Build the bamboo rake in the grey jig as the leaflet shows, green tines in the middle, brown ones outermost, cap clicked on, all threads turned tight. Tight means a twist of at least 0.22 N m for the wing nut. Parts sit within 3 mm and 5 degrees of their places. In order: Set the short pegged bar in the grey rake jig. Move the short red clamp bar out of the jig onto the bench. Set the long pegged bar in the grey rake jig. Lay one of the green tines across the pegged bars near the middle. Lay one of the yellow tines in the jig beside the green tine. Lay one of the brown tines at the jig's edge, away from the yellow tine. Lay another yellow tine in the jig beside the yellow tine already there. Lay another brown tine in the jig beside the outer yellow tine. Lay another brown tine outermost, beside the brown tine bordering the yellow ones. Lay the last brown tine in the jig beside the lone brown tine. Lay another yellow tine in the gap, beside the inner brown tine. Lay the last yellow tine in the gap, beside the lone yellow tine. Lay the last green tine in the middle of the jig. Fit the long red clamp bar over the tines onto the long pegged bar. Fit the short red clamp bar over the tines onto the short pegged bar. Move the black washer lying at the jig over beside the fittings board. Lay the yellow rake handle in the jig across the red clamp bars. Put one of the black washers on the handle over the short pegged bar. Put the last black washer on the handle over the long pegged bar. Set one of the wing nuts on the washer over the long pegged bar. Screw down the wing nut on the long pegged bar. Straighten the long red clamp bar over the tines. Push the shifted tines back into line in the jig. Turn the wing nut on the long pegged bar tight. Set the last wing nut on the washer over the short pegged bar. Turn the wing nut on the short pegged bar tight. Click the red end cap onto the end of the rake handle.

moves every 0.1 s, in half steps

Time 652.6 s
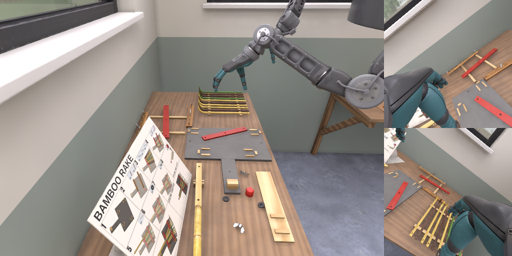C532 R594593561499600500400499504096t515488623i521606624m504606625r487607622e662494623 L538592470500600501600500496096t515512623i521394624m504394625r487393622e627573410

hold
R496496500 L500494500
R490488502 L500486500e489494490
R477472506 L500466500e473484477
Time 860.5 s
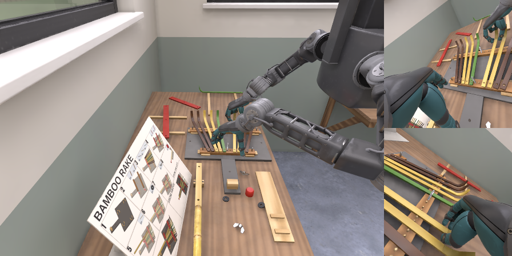C532 R555659516502600501401502515016t515531624i524562625m506562625r490541558e625625590 L535635429499600501568501427096t515512623i521394624m504394625r487393622e617594349

Ri499501500r500498506
Rr500499506
Rr500500505
R500494500
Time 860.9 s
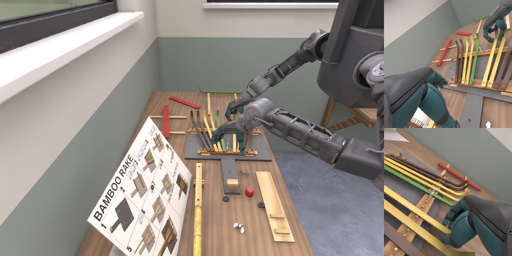C532 R555659516502600501401502515017t515531624i523563625m506563625r490540565e625625590 L535635429499600501568501427096t515512623i521394624m504394625r487393622e617594349

R500486500
R500482500
R500484500
R500490500
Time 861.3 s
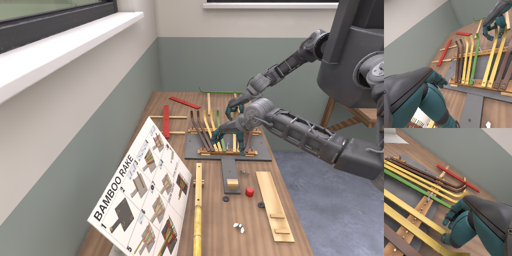C532 R555656516502600501401501515017t515531624i523563625m506563625r490540566e624625590 L534635429499600501568501427096t515512623i521394624m504394625r487393622e617594349

hold
hold
hold
R500490500 L500494500
R500474500 L500486500
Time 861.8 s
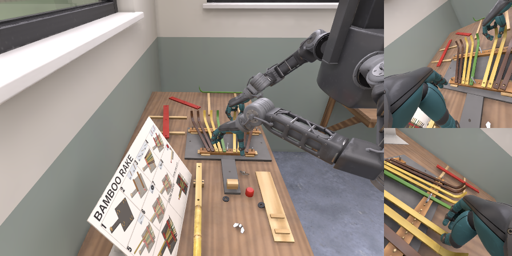C532 R555654516502600501401502515017t515531624i523563625m506563625r490540566e624625590 L535635429499600501568501427096t515512623i521394624m504394625r487393622e617593349

R498450499 L500480500
R498430499 L500482500
R500420500
R500422500e465484493
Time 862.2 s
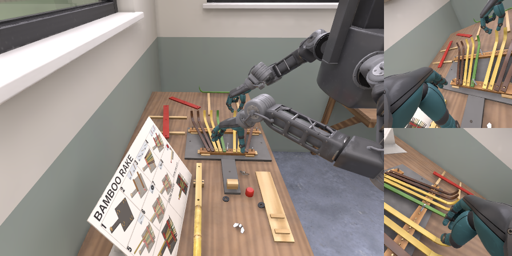C532 R555640516502600501401501515017t515531624i523563625m506563625r490540566e620623588 L535632429499600501568501427096t515512623i521394624m504394625r487393622e617593349

R500440500 L500500500498502499500
R499460502
R500482500 L500500500500500500500
hold
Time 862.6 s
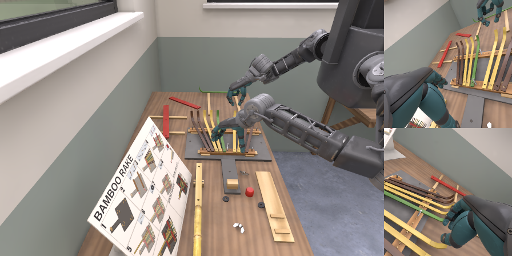C532 R555633516502600501401502515017t515531624i523563625m506563625r490540566e615621587 L535632429500600501568501427096t515512623i521394624m504394625r487393622e616593349

hold
hold
B500500501
B500500509
B500500525
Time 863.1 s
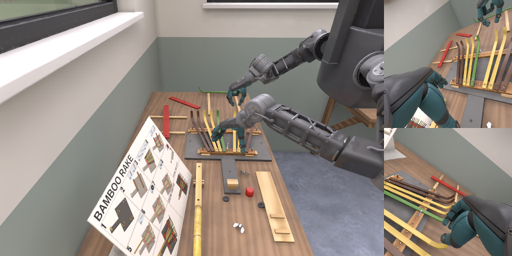C532 R555633515502600501401502514017t515531624i523563625m506563625r490540566e614621587 L535632428500600501569501427096t515512623i521394624m504394625r487393622e617593349

B500500543
B500500557
B500500566
B500500570
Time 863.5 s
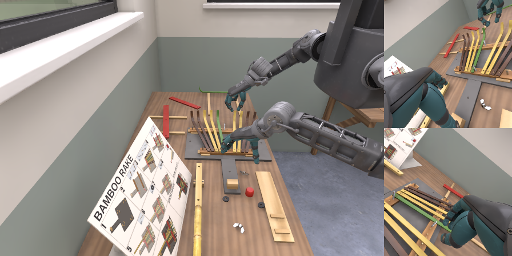C532 R551633498502600501400502500017t515531624i523563625m506563625r490540566e599621579 L544632409499600500579501438096t515512623i521394624m504394625r487393622e637593343

B500500567
B500500559
B500500547
B500500531
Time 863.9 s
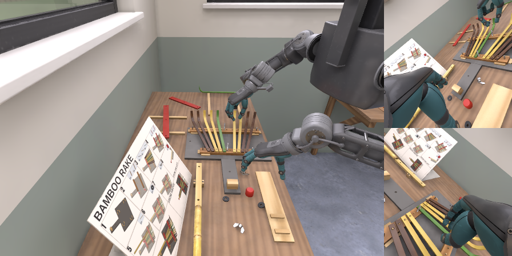C532 R549633479501600502402502482017t515531624i523563625m506563625r490540566e583621566 L558632390499600500588501453096t515512623i521394624m504394625r487393622e661593341

hold
hold
hold
hold
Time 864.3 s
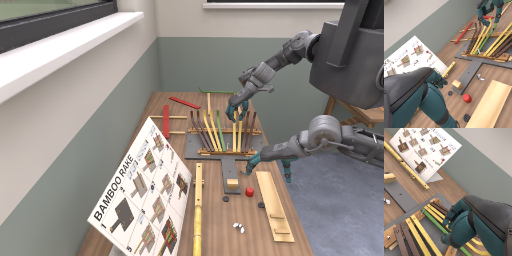C532 R549633477501600502402502480017t515531624i523563625m506563625r490540566e581621564 L560632388499600500589501454096t515512623i521394624m504394625r487393622e664593341

hold
hold
Re487482509
Re474464516
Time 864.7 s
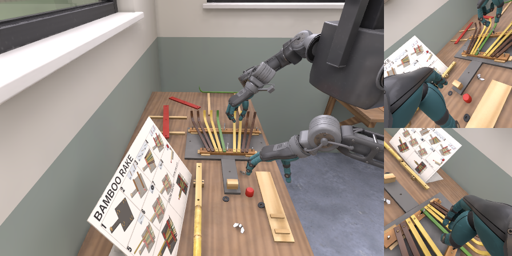C532 R550633476502600501402502480017t515531624i523563625m506563625r490540566e580620565 L560632388499600500589501454096t515512623i521394624m504394625r487393622e664593341

Re469454520
Re477462515
hold
hold
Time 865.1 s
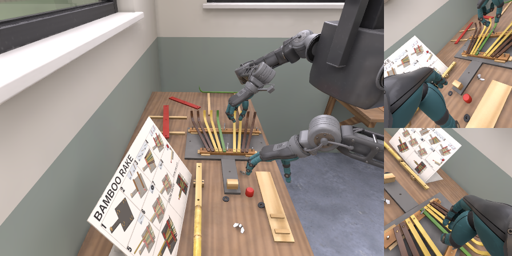C532 R549633477501600502402501480017t515531624i523563625m506563625r490540566e576613568 L560632388499600500589501454096t515512623i521394624m504394625r487393622e664593341

hold
R500506500 L500506500
R500520500e499516502 L500520500e500518500
R500536500e497534501 L500536500e500536500
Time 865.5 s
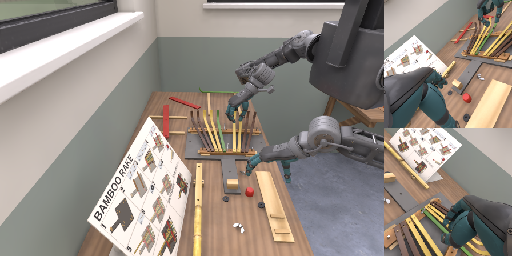C532 R549635476501600501402502480017t515531624i523563625m506563625r490540566e576614568 L560633388499600500589501454096t515512623i521394624m504394625r487393622e664594341

R500550500e500548500 L502550501e500548500
R500552500e502548501 L500552500e502548501
R500550500e502546501 L500550500e502546501
R500540500e498542499 L500540500e500544500
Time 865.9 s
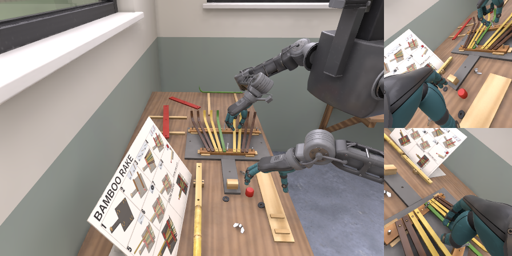C532 R549645476501600501402502480017t515531624i523563625m506563625r490540566e576623568 L560644388499600500589501455096t515512623i521394624m504394625r487393622e664604341

R500522500e495532497 L500522500e498532499
R500506500
hold
hold
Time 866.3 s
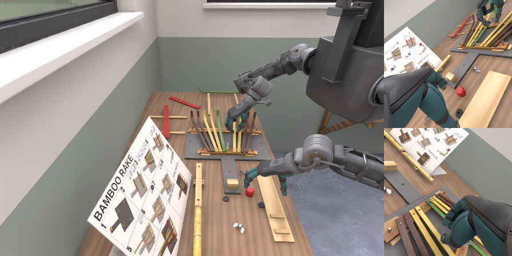C532 R549648476501600501402501480017t515531624i523563625m506563625r490540566e575627568 L560646388499600500589501454096t515512623i521394624m504394625r487393622e664608341

hold
hold
R499492506500498500500
R496482516500496500500
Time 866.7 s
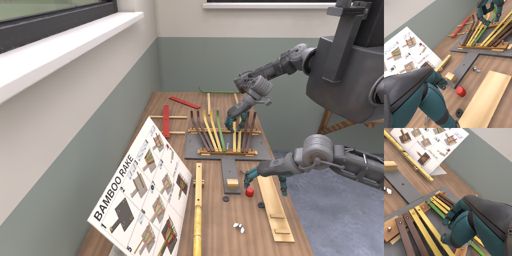C532 R549648477501600501402502480017t515531624i523563625m506563625r490540566e575627568 L560647388499600500589501454096t515512623i521394624m504394625r487393622e664608341

R491474540500490500500
R486476567500484500500
R480482596500476500500
R479490613500472500500
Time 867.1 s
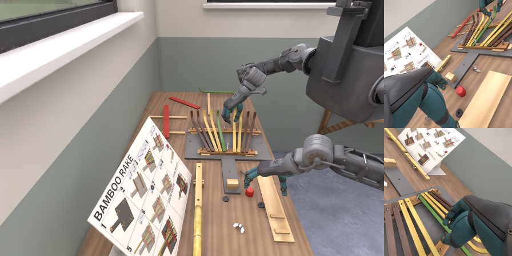C532 R546643492501600502406501467017t515531624i523563625m506563625r490540566e581619584 L560647388499600500589501454096t515512623i521394624m504394625r487393622e664608341

R478494614498472499500
R480498606498472499500
R480498602500474500500
R478500601500474500500
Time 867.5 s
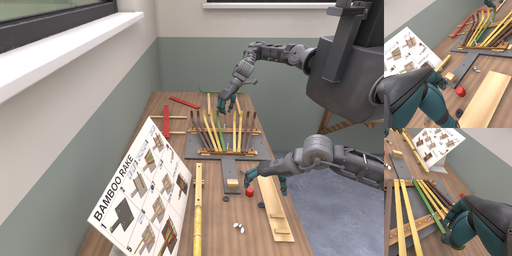C532 R543642514501600502414502449017t515531624i523563625m506563625r490540566e598592608 L560647388499600501589501454096t515512623i521394624m504394625r487393622e664608341

R478500601498474499500
R479500604498474499500e571358514
R479498604498474499500
R478498601497474501500
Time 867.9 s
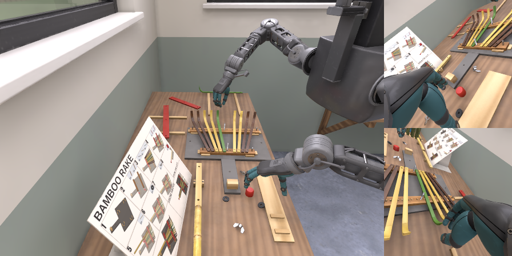C532 R538642535501600501426502433017t515531624i523563625m506563625r490540566e612562612 L560647388499600500589501455096t515512623i521394624m504394625r487393622e664607341

R476498600499476502500e546470503
R477498598499476502500e541510512
R480500602500472500500
R478502614500468500500 L500500500
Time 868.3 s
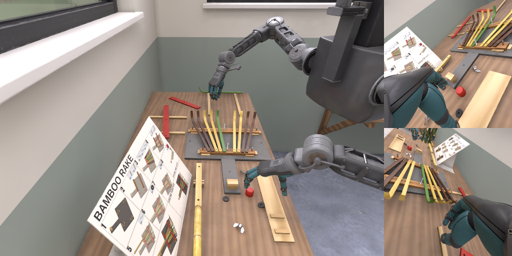C532 R534642557500600501439501421017t515531624i523563625m506563625r490540566e621560613 L560647388499600500589501454096t515512623i521394624m504394625r487393622e664608341

R474502626500464500500
R474500630500464500500
R473500632500464500500
R473500632500464500500
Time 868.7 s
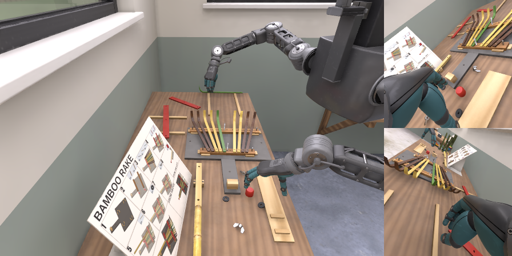C532 R529642584500600500460500408017t515531624i523563625m506563625r490540566e621567615 L560647388499600500589501455096t515512623i521394624m504394625r487393622e664608341

R471502631500464500500
R471506631502466501500
R472514625502468501500
R476524613502470501500
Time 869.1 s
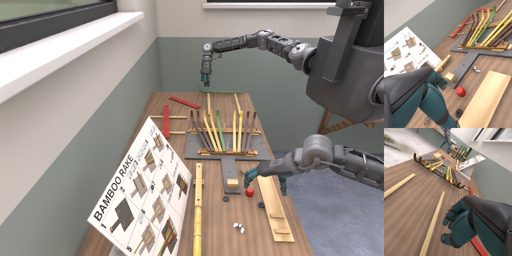C532 R524643610499600499483499402017t515531624i523563625m506563625r490540566e610576613 L560647388499600500589501455096t515512623i521394624m504394625r487393622e664608341

R479536599503474499500
R485552573503482499500
R491564545503488499500
R495558522
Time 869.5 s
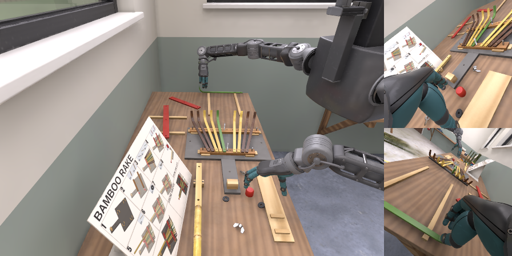C532 R521654623499600499495499400017t515531624i523563625m506563625r490540566e595589607 L560647388499600500589501454096t515512623i521394624m504394625r487393622e664608341

R498540508
R499520502
hold
hold
hold
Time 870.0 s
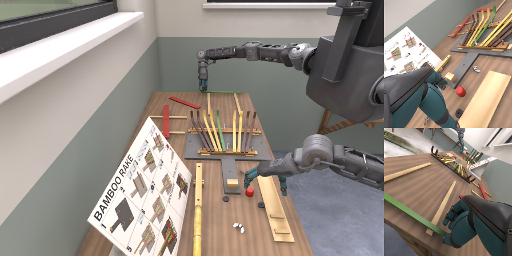C532 R521658623500600500495500400017t515531624i523563625m506563625r490540566e593591605 L560647388499600500589501454096t515512623i521394624m504394625r487393622e664608341

R500510500
R500518500
R500524500
R500522500500498500500
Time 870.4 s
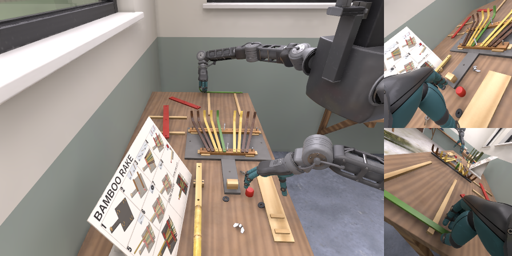C532 R521661624500600500495500400017t515531624i523563625m506563625r490540566e592593605 L560647388499600500589501454096t515512623i521394624m504394625r487393622e664608341

R500516500
hold
hold
Rt500505500i500496500m501495500
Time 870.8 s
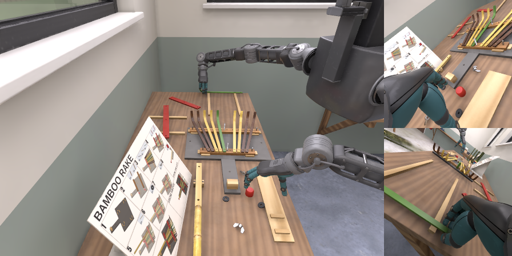C532 R521663624500600500496500400017t515531624i523563625m506563625r490540566e591594604 L560647388499600500589501454096t515512623i521394624m504394625r487393622e664608341

hold
Rt500505500i500495500m500495500
Rt501500500i500495500m500499500
Rt501505498i500499499m500497498
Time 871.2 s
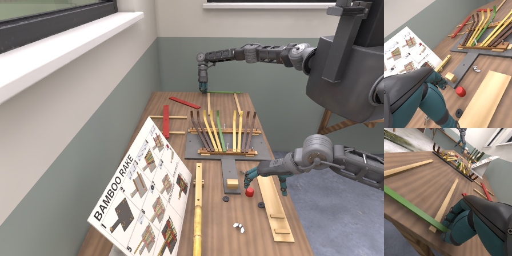C532 R521663623500600500496500400011t515533625i524558626m507559626r490540566e591594604 L560647388499600500589501454096t515512623i521394624m504394625r487393622e664608341

Rt501511496i499497498m500495497r500500498
Rt501517494i499495497m499493496r500500497
Rt501516495i499493498m499492497
Rr500500497
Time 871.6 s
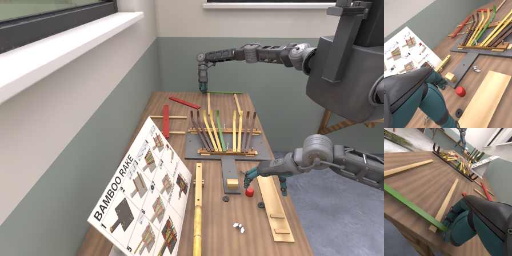C532 R521663624500600500496500400008t515536624i524559625m506559625r490540563e591594604 L560647388499600500589501454096t515512623i521394624m504394625r487393622e664608341

Rr500500497
hold
Rr500501497
hold
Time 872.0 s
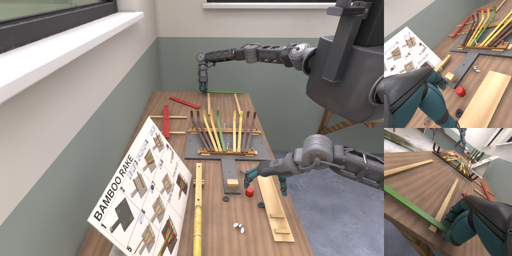C532 R521663624500600500496500400008t515536624i524559625m506559625r490541559e591594604 L560647388499600500589501454096t515512623i521394624m504394625r487393622e664608341

R500498500
R500490500r500501498
R500478500
R500466500
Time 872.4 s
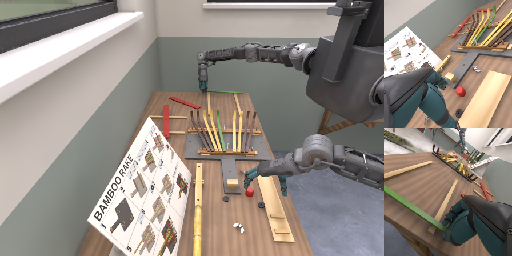C532 R521660623500600500496500400008t515536624i524559625m506558625r490542557e592593604 L560647388499600500589501454096t515512623i521394624m504394625r487393622e664608341

R500460500
R500462500
R499470502
R500484500
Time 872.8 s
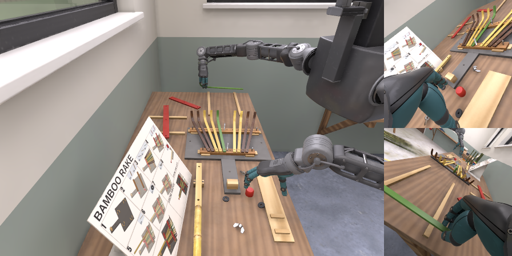C532 R521653624500600500496500400008t515536624i524559625m506558625r490542557e594590606 L560647388499600500589501454096t515512623i521394624m504394625r487393622e664608341

hold
hold
hold
B500500496
B500500487
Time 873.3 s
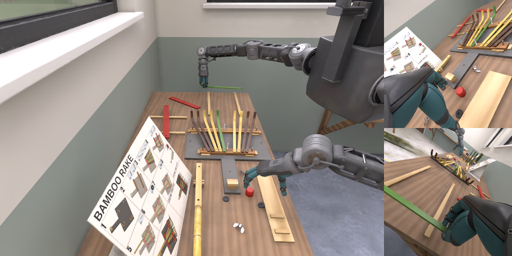C532 R522653624500600500495500400008t515536624i524559625m506558625r490542557e595590606 L559647388499600500589501454096t515512623i521394624m504394625r487393622e664608341

Ri498492497r500501499 B500500472
B500500457
B500500444
B500500434
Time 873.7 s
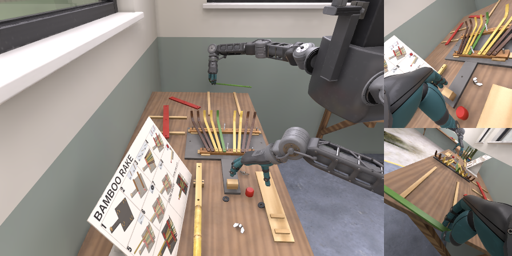C532 R542653642500600500482500402008t515535624i523559625m506558625r490543556e609590613 L548647403499600500582501443096t515512623i521394624m504394625r487393622e649608342

B500500427
B500500424
B500500424
B500500426
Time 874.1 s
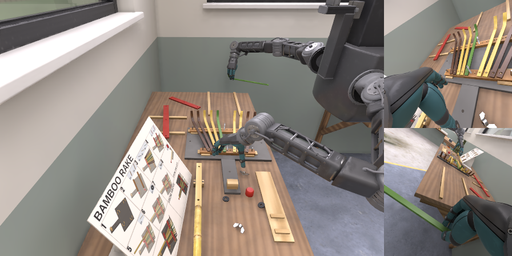C532 R580653664500600500461500408008t515535624i523559625m506558625r490543556e638590622 L534647429500600500568501426096t515512623i521394624m504394625r487393622e620608348

B500500432
B500500442
Rt500515495 B500500454
B500500468
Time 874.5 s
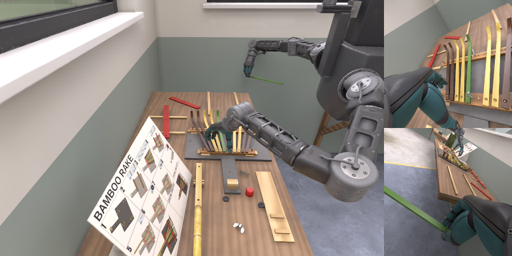C532 R610653675500600500447500415008t514535624i523559625m506558625r490543556e663590624 L528647450500600500555500417096t515512623i521394624m504394625r487393622e598608357

B500500483
hold
hold
hold
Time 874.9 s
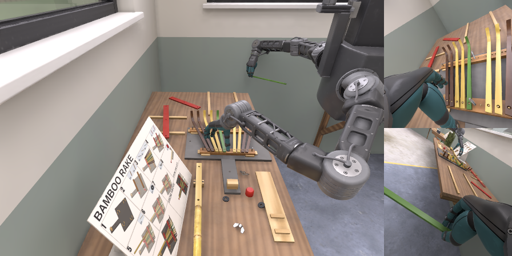C532 R613653675500600500446500416008t514535624i523559625m506558625r490543556e667590624 L528647452500600501554501416096t515512623i521394624m504394625r487393622e594608359

hold
hold
R500488500 L496494491
R498472495 L488486480500502500500
R492452480500504500500 L475474460500506500500
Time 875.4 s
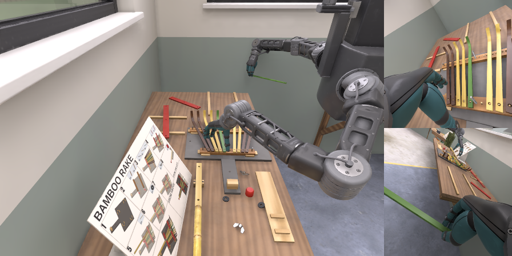C532 R613650675500600500446500416008t514535624i523559625m506558625r490543556e668589624 L527646450500600501554501416096t515512623i521394624m504394625r487393622e594607359

R484438461500508500500 L467464445500508500500
R472440432500514500500 L463458436500508500500
R463452405500518500500 L465460437500508500500
R455472385499520502500 L473468452500506500500
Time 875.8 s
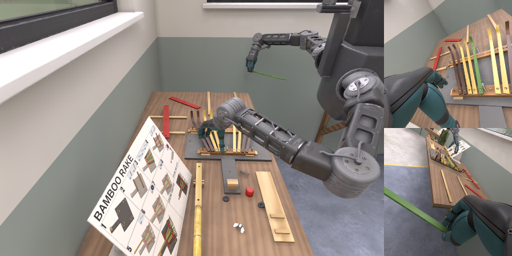C532 R608639663500600501439501421008t514535624i523559625m506558625r490543556e682578622 L520638439500600501548501413096t515512623i521394624m504394625r487393622e595603356

R453484377499522502500 L482478469500504500500
R449494375497524501500 L491490487
R449498375497524501500
R449502375499524502500 L500500500
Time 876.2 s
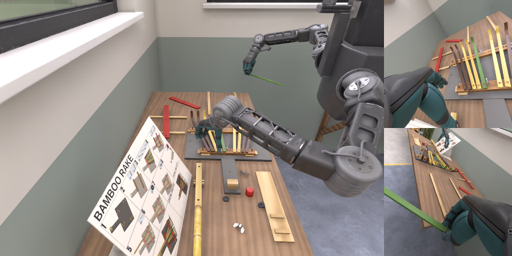C532 R597636637500600501427501432008t514535624i523559625m506558625r490543556e691569619 L517635435500600501547501412096t515512623i521394624m504394625r487393622e595602356

R449502375499524502500
R449500375499524502500
R449500375499524502500
R449498375499524502500
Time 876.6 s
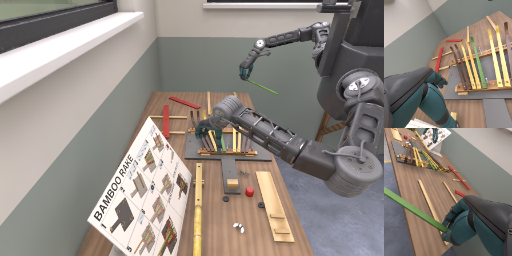C532 R587637612500600502416501445008t514535624i523559625m506558625r490543556e692567619 L517635434500600501547501412096t515512623i521394624m504394625r487393622e595602356

R449500375499524502500
R449500375500524500500
R449500375500524500500
R449500375499524502500
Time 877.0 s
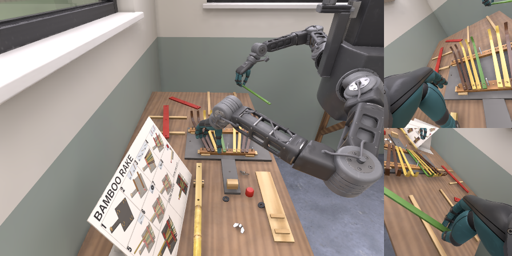C532 R576637586500600502408501460008t514535624i523559625m506558625r490543556e682574622 L517635435500600501547501412096t515512623i521394624m504394625r487393622e595602356

R449500375499524502500
R448498377499524502500e389618497
R448498377502524501500e370614481
R448498377502524501500
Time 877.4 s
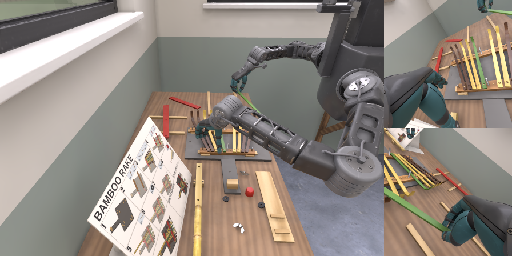C532 R565637561499600502403500476008t514535624i523559625m506558625r490543556e660597622 L517635435500600501547501412096t515512623i521394624m504394625r487393622e595602356

R449500375500524500500
R449502375499524502500
R449506375501524503500
R452516379502522501500
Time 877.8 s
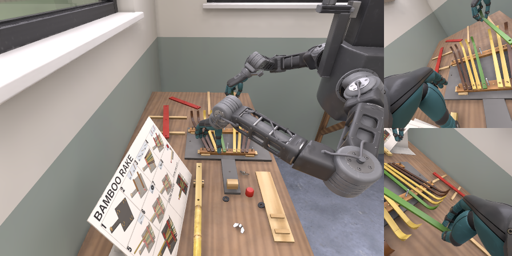C532 R554637536499600502400499493008t514535624i523559625m506558625r490543556e631615608 L517635435500600501547501412096t515512623i521394624m504394625r487393622e595602356

R454526387502520501500
R467542416500516500500
R480552447499510502500e472524454
R493550478e497516483
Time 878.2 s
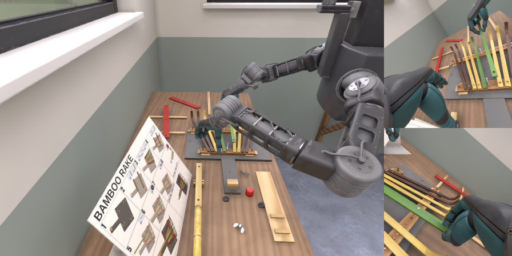C532 R547645518500600503400499505008t514535624i523559625m506558625r490543556e616622592 L517635434500600501547501412096t515512623i521394624m504394625r487393622e595602356

R499536493
R500518500500500500500
hold
hold
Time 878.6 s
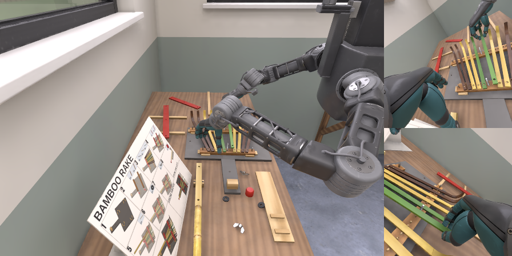C532 R547650517499600503400499505008t514535624i523559625m506558625r490543556e617624591 L517635434500600501547501412096t515512623i521394624m504394625r487393622e595602356

hold
R502508501500502500500
R503516499500504500500
R504522497501506498500
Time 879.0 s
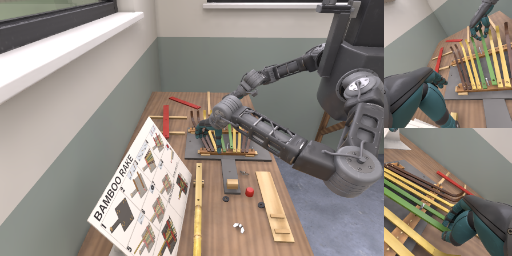C532 R547652517499600503400499507008t514535624i523559625m506558625r490543556e617624591 L517635435500600501547501412096t515512623i521394624m504394625r487393622e595602356

R504524497
R503522499500502500500
R502518501
R499510502
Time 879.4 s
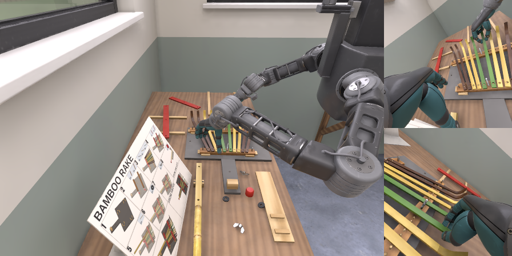C532 R547656517500600503400499509008t514535624i523559625m506558625r490543556e618626590 L517635435500600501547501412096t515512623i521394624m504394625r487393622e595602356

hold
hold
hold
R502504501498502499500
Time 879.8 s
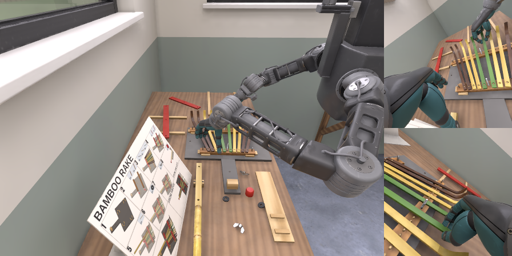C532 R547656517500600503400499509008t514535624i523559625m506558625r490543556e618626590 L517635435500600501547501412096t515512623i521394624m504394625r487393622e595602356

R502510501497502501500
R502514501496500500500
R500514500496500500500t501511496i499495498m500494497
Rt500504499i500498499m500498499
